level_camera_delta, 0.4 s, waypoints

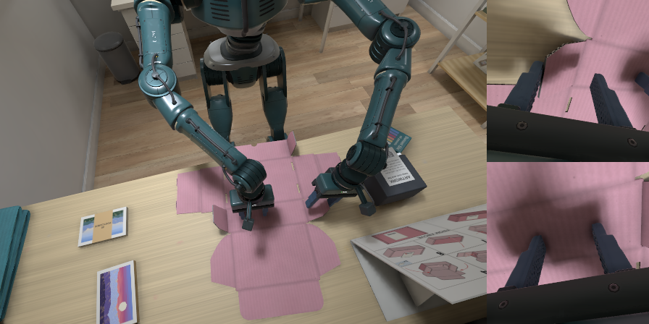R -16 682 221, 1 100 -9, -99 0 -13, 55. L 172 646 236, -28 95 -11, -95 -30 -13, 55. Base. Camera 697, -6 86 50, 100 7 0

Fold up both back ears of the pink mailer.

R500507500500500500500 L508486500500500503499 B500500500
